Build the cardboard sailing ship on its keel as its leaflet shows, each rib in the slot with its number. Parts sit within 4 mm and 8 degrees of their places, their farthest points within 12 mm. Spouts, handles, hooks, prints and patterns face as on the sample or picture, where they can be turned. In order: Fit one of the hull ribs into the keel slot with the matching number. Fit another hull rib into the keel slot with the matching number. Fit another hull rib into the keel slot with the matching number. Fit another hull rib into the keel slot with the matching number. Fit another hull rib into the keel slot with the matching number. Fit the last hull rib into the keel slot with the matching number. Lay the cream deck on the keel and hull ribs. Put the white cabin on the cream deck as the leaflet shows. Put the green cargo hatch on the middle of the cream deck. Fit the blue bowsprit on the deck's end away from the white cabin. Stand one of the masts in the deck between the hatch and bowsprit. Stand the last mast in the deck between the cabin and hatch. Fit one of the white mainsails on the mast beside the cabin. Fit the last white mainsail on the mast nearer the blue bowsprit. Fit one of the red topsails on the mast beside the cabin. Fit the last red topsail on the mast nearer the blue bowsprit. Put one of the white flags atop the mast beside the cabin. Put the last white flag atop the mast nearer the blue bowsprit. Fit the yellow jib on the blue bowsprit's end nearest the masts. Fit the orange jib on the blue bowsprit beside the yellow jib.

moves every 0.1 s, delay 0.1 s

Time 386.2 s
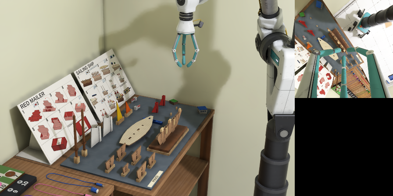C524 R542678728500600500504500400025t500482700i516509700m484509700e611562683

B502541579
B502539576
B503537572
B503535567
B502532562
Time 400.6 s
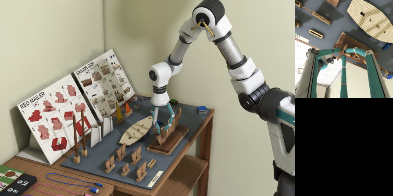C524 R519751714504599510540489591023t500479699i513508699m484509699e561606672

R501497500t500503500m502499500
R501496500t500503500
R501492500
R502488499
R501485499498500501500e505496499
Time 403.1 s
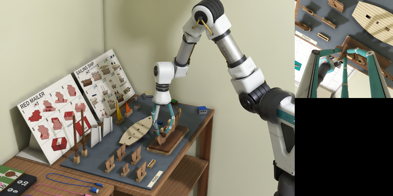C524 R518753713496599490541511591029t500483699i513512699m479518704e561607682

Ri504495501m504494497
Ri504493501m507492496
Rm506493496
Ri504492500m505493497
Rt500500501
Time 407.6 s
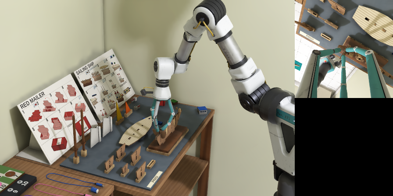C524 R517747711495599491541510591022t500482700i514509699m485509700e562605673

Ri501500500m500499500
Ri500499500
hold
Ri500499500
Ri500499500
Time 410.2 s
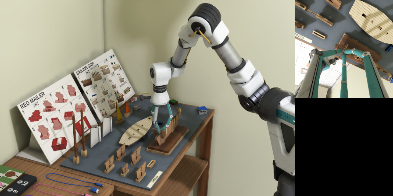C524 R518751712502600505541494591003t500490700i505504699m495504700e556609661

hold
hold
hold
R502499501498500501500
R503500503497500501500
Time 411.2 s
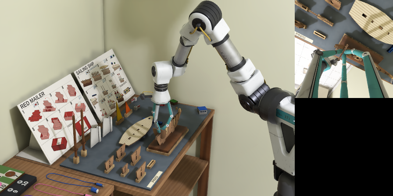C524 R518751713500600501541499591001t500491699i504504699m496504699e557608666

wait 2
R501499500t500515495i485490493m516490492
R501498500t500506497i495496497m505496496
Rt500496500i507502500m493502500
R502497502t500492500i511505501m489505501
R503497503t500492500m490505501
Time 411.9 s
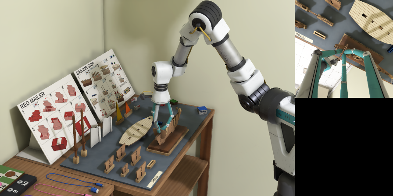C524 R518751713500600501541499591006t500488699i507504698m493504698e558608667

R504498504t500495500m492505501
R504499504t500499500m498501500
R504499504t500501500
R504499504
R503500504t500502500m501500500
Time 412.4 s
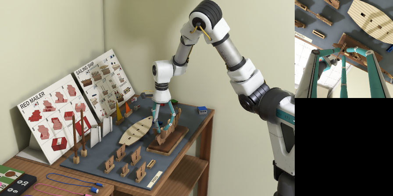C524 R519750715500600501541500591024t500481700i515509700m484509700e558607668

R503500503
Rt500502500
Rt500503500
R502499500501500500500
hold
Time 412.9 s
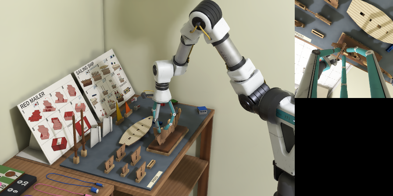C524 R519751716500600501541500591023t500481700i515509700m485509700e558607669

Rt500504499
R501498499
R500497498
R499493495499500501500
R498486492497500502500t500503499
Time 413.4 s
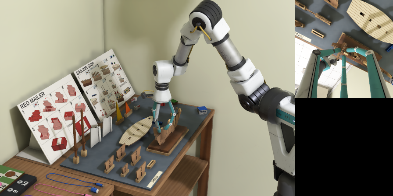C524 R519750716500600501541499591022t500483700i515509700m485509700e558607668

R497484490494500503500t500502499
R497488489491500504500t500499500
R497494491491500503500t500497501e503498518
hold
Rt500499500
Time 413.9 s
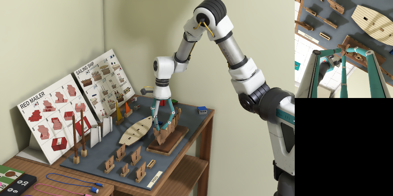C524 R517746712496600492541509591022t500483700i515509700m485509700e562605670

hold
hold
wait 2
R502501500
R502503501
R502506501
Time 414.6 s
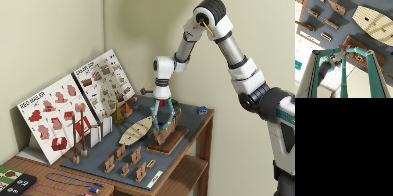C524 R517746711496599491541510591022t500483699i515509699m485509699e562605671

R502509500
R501511499
R501512498
R501513499
R501513499
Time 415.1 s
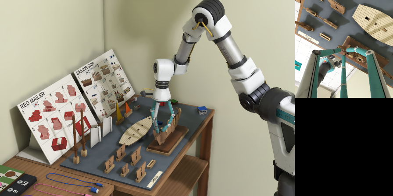C524 R517750711496600491541510591021t500483699i515508699m485508699e561606674

R502512499
R502509500
R502506500i500502501m500502501
hold
R501505499
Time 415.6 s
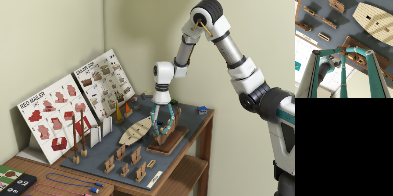C524 R517752711496600491541510591021t500483699i515507699m485507699e559607676

Ri500503501
Ri500504501m500503502
Rm500504502
R501501499
R502495500i501504502
R501492500499501501500t500499500i501505502m499504502
R499492499499505501500i502504501m498504501
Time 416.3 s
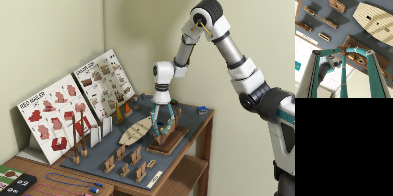C524 R517752711496600491541510591021t500483699i515509699m485508700e559607676

R495494497500512500500t500499500i501499500m499500500
R490496495500520499500i500497499m500498499
R485498494500528498500
R482498493500533498500e478515471
R481498493500536498500e477517469
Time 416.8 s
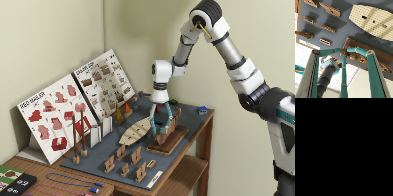C524 R514750710495600491557510581024t500482699i516510700m484510700e558607671

R480498492499536499500e477519468
R480499493499537499500e478520469
R481499493499537499500e478522470
R481499493500537498500e480522472
R480498493500536498500e481523472
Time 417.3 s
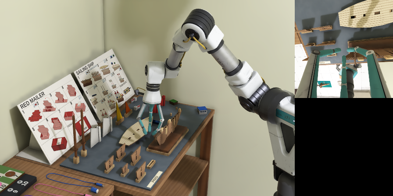C524 R505750708494600494590508543024t500482699i516510700m484510700e550614657

R480499493500537498500
R480499493500537498500
R481499492499537498500
R480498492499537499500
R481498493499537499500
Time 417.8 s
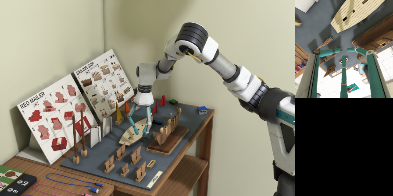C524 R497750705494600496600505492024t500482699i516510700m484510700e543623645

R480498493500537499500
R480499493500537498500
R480499492500537498500
R480499493499537498500
R480499493499537498500
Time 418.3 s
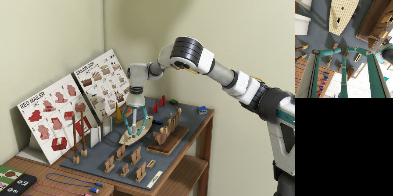C524 R488750703496600499583503444024t500482699i516510700m484510700e538633636

R480498493499537498500
R480498493500537498500
R480503493500536498500
R481511493500536499500
R483519494499532499500
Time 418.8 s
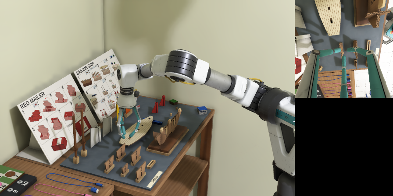C524 R479750700498600500544500410024t500482699i516510700m484510700e534643631

R487523495499526499500e485525506
R492519497500518499500
R496511498500510500500
R499504499
hold
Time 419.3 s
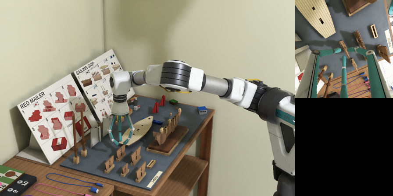C524 R474758698500600500511500401024t500482699i516510700m484510700e529652631

hold
hold
R502504499
R502509499501500500500
R502514499
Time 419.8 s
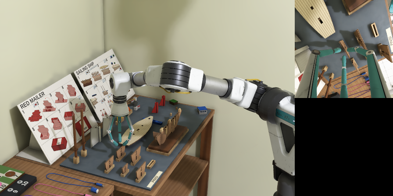C524 R474759698500600499510499401024t500482699i516510700m484510700e529652631

R502514499t500503500i497498500m502498500
R501512499t500503499i495497498m505497498
R502508500t500508497i490494496m510494496
R502505500t500504500i497498500m503498500
Ri499499502m501499502
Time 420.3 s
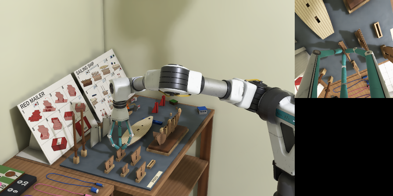C524 R474765698500600500510500401009t500488697i509505697m491505697e528655631

Rt500500502i504502502m495503502
Rt500503501
Rt500504500m497502500
Rt500505500
Rt500505500
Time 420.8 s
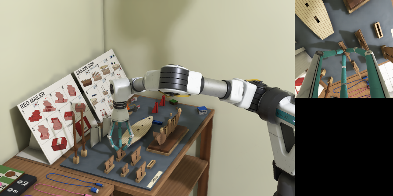C524 R474765698500600500510500401013t500491699i513508700m486508700e528656631

Rt500505500
Rt500503498i494497498m505497498
Rt500508496i486492495m513492495
Rt500513494i480488492m519489492
R501497499t500513495m516491494
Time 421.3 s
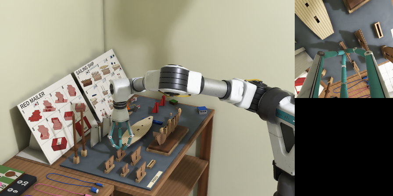C524 R474765698500600500510500401002t500497698i510506699m493504697e528656631

R501489499
R502478500t500512495
R505460501500497500500
R509446504500494500500
R516438507500486501500
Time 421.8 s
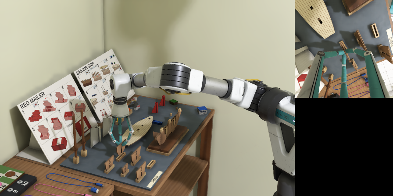C524 R474758698500600500512500401001t500497698i509506699m495503697e529653630

R524437511500480501500e518459508
R531446514499473501500
R536457517499468501500i484488492
R538473519499465501500
R539485519500464501500
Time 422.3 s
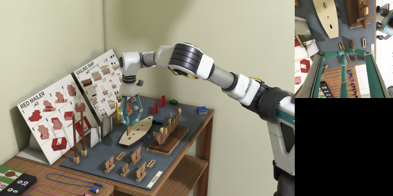C524 R484736703498600499543500410001t500497698i509506699m495503697e538636632

R540494519500464501500
R540498519500464501500
R540499519500464501500
R540499519500464501500e516472532
R539499519500464501500
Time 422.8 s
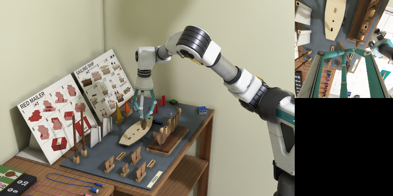C524 R500734711497600497581501442001t500497698i509506699m495503697e545623639

R539498519499464501500i484487493
R539498519499464501500
R539499519500465501500
R536499517500468501500
R531499515500472501500
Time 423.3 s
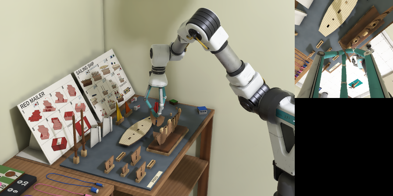C524 R515734719497600495599502488001t500497698i510506699m495503697e554611653

R522501510500480501500
R513505505
R506511502500495500500
R503514500
R502512500
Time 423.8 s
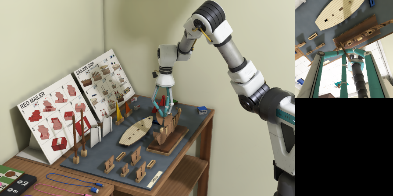C524 R522736722497600494599503510001t500497698i510506699m495503697e559606661

hold
hold
hold
hold
R500499499503499499500i484486492
R498499497505497497500
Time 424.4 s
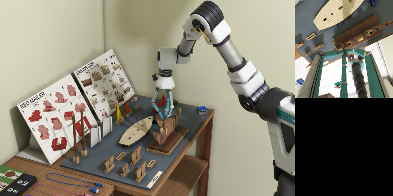C524 R522739722497600494599503510001t500497698i510506699m495503697e558607663

R498502496506497496500
R498505497506497497500
R500506498
R501505500
R502504500
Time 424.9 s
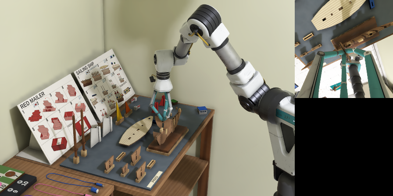C524 R521741722502600501599498514001t500497698i510505699m495503697e556609658

R502505500
R501507499
R501510499
R501515500
R502520500
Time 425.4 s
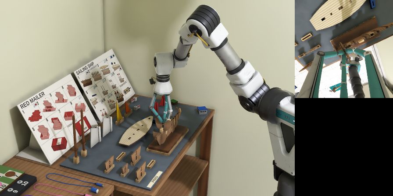C524 R521743722501600502599498514000t500497698i510505699m495503697e555610659

R502520500
R502516499
R502510499
hold
hold
